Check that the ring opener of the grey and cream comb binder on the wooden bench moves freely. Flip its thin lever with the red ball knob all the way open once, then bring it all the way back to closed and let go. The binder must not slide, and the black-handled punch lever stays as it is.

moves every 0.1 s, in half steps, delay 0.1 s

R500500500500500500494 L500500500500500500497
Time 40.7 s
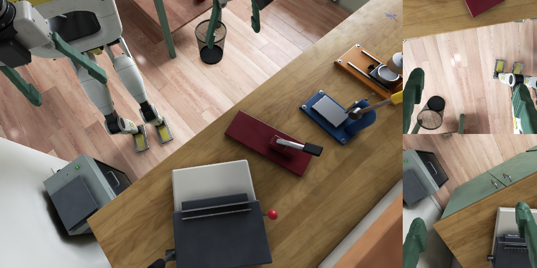C569 R427592312500600500594500534124e352508311 L516616367500600500406500465124e521521438

R511508495502504496500 L502502484497500499500e492486491
R528520489505510492483e504512488 L507504460494502499493e488474474
R548536478507516488500e510524479 L514506431490504499500e498482456
R567548471511522483486 L521510408487506499495
R577554468513526480500 L525512395486506500500
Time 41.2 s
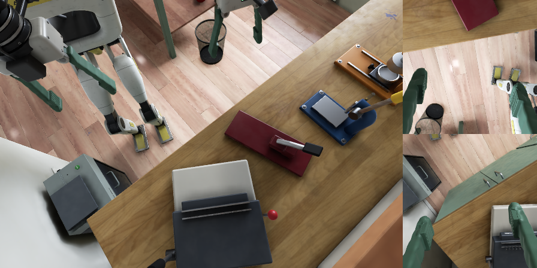C569 R435597309507600504596492525104e354511308 L518617356501600495405499468115e520518432

R579556467512526478486 L525512393483504499496
R577556468512526478500 L522510395483504499500
R576554470512528478486 L522510395482506498495
R576554470512528478500 L522512395482506498500
R577556468512526478486 L521512393483506499496
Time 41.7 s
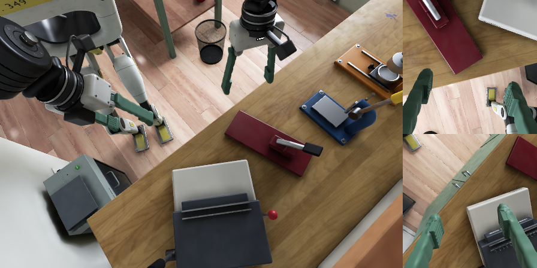C569 R456613300527596511596473498075e359529295 L524620327501598481404496473103e523518414

R576558467512526478500 L523514392483506499500
R575560468512528478486e514584467 L524514394482504498495
R574560471510528479500e514596467 L522514395482504498500
R572560472510526479486e519612474 L522514395482506498496
R571562470512526478500e517618479 L522518395482506498500
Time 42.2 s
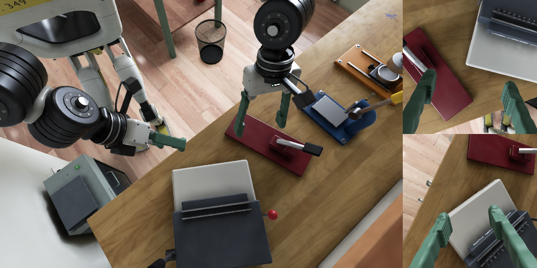C569 R476629292547587513586457471051e365551287 L530625297500595467402493479091e525523395

R570564468512528478486e513612487 L522520395483506499495e509538441
R567564468512528478500e512604497 L521520393482506498500e513550444
R563574473510528479489e511602502 L520528399483504499497e508552442
R556566476508526480500 L519524404483504499500
R543564482510522482495 L514530419484504498500e505552453
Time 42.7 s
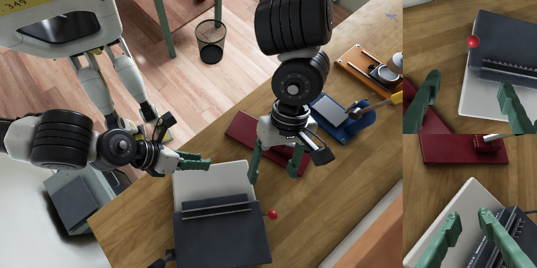C569 R495648284565575508566448446024e370580285 L535631269499589454401491485082e526533377

R531554485506518484500 L511528436486502497500e510550467
R519546492504516488500 L506528455489502498500
R508528497505510492500 L502518475493502500500
L502508492
hold
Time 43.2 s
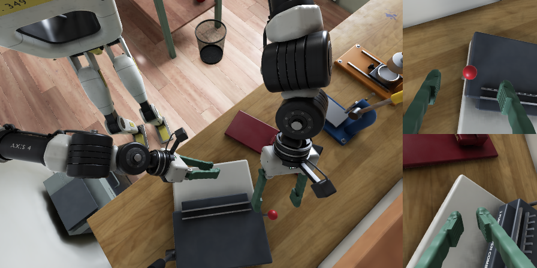C569 R501659281573568503553445435020e370595287 L537638255498585447401491489082e526544368

hold
R500504500 L502502499500500500488
R502522499 L501516487
R501540497 L499532477500500500475
R499548496 L497538471e496534472
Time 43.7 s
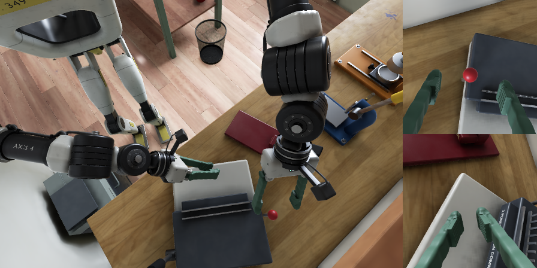C569 R500662281573568503553445435020e370596287 L537640254498585447401491489075e526545366

R498546497 L500536471499500498478e499538477
R500534500 L501534476e497534478
R500520500 L500528481
R500516500 L498520487
R499518498 L500512493500500500460
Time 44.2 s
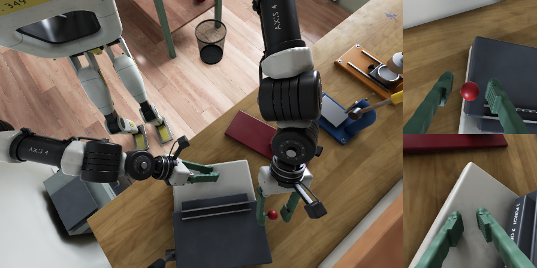C569 R500671280574568503553445435019e370602290 L537649247498585447401491489047e525554359

R499532498 L502506496500500500460
R499544498 L502506499500500500460
R501546497
L501504497
L501504497501500502500
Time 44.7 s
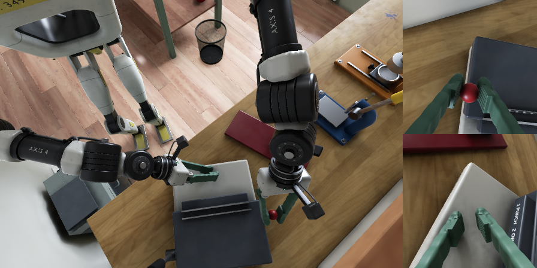C569 R500672281575567503552444435017e370603290 L537650247499584446401492489018e524556358

hold
hold
hold
L500506507
L498510518
L497514535
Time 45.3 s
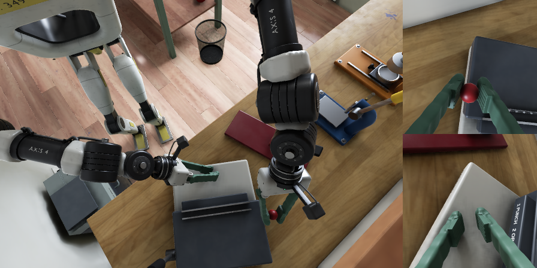C569 R500672281574567503552445435017e371603290 L537650247499584446401491489017e525556358

L494520549
R501546497 L493530552
L492536550
L495540547
L496542541
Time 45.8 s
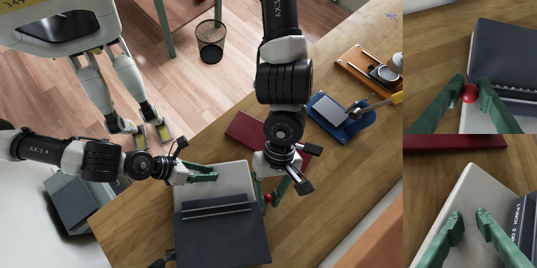C569 R500672281574567503552445435017e371603290 L535653258499584445401491489016e530555368

L496540534
L498538525
L499534520
L498530516
hold
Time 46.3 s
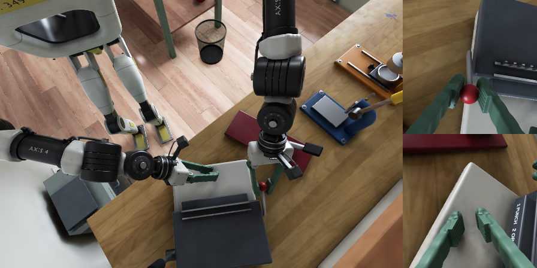C569 R500672281574567503552445435017e371603290 L534660265499584445401491489016e534557373

hold
L501504497
L501490487
L504474473
L506462458
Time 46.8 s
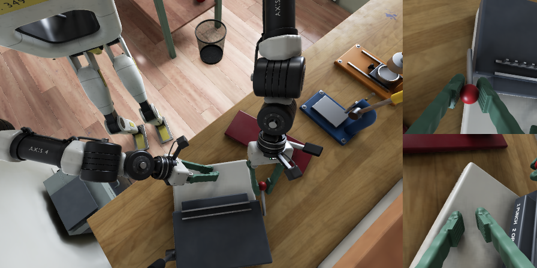C569 R500672281574567503552445435017e371603290 L534661266498585447401491489016e533557372

L508460447
L508470442
L508478440
L508486440
L508494442
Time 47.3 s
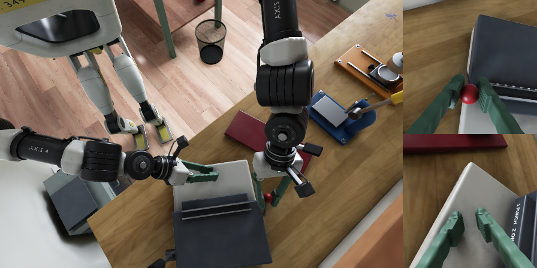C569 R500672281574567503552444435017e371603290 L535653256498585447401491489016e528555364

L507500448
L506504458
L504506466
L504508476
hold
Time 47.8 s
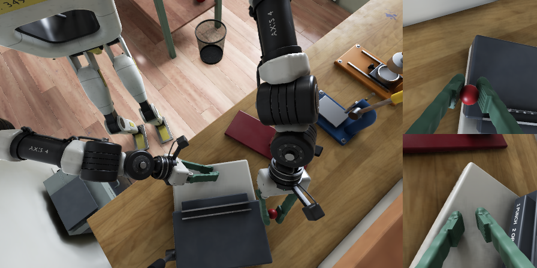C569 R500672281574567503552444435017e371603290 L537651246498585447401491488015e524557356

R501546497499500503500
hold
L501506487500500500519
L502504492
L501504494500500500523
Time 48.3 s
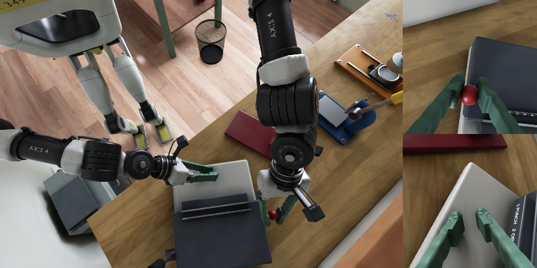C569 R500672281575567502552444436017e370603290 L537651246498585447401491488015e524557356

L503504498500500500500
hold
hold
R501542497 L506504498500500500514
R501522497 L507488507
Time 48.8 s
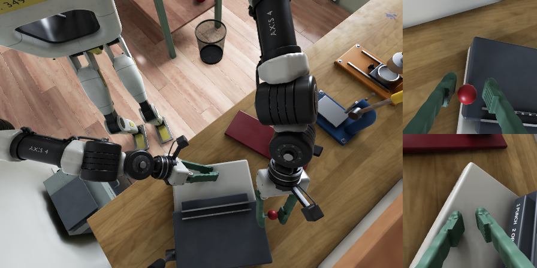C569 R500672281575567502552444435017e371603290 L536650246498584446401491489038e524556357

R501498497 L508466519501500502514
R498462504 L505438533
R494430513 L499420542
R489428519 L496424538
R490448518 L498448530
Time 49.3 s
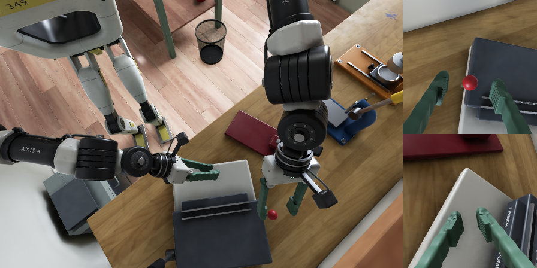C569 R500664281574568502553445435020e369598287 L537638252498584446401491489060e527547366

R498476508 L502478513
L503498501
hold
R500500500
hold
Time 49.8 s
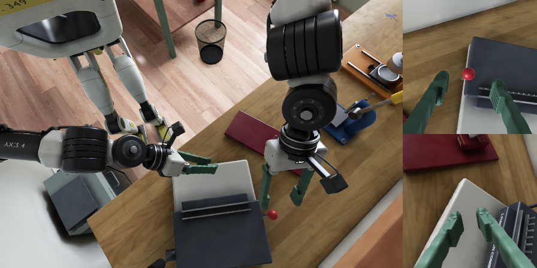C569 R499657284574568502553445435020e367594285 L537631256498585447401491488060e527543371

hold
hold
hold
hold
L500500500
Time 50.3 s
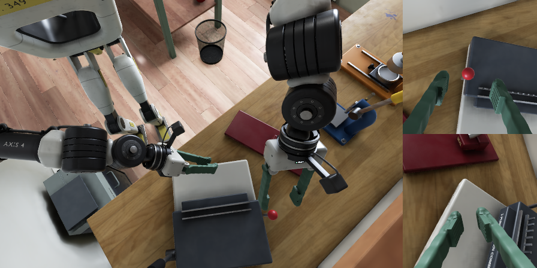C569 R499657284574568502553445435020e367594285 L537630256498585447401491489060e527543370

hold
hold
hold
hold
hold
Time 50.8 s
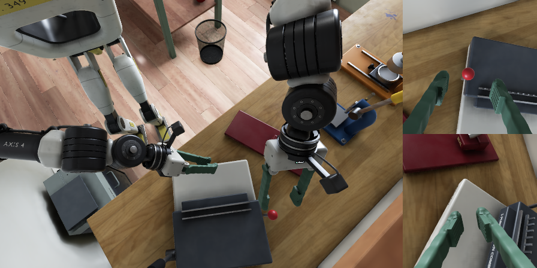C569 R499657284574568502553445435020e367594285 L537630256498585447401491489060e527543370

hold
hold
hold
hold
hold
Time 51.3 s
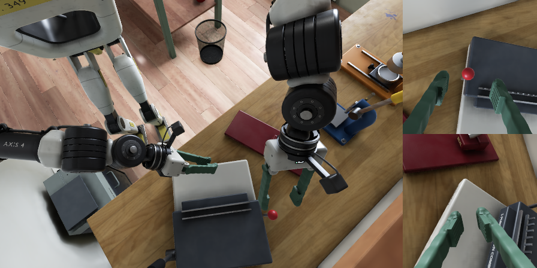C569 R499657284574568502553445435020e367594285 L537630256498585447401491489060e527543370

done
